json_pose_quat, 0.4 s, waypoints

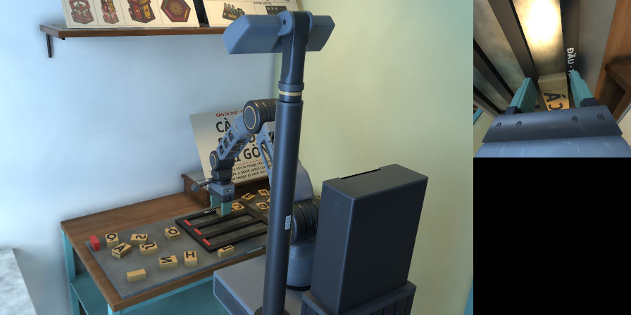R 527 -26 55, 0 0 -100, 100 7 0, 60. Base. Camera -711 695 790, 79 -50 -35, -52 -85 4
{"arm": {"position": [0.527, -0.026, 0.055], "rotation": [0.000, 0.683, 0.730, 0.001], "gripper": 0.060}, "base": [0.000, 0.000, 0.000]}

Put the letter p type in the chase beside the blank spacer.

{"arm": {"position": [0.525, -0.067, 0.070]}}
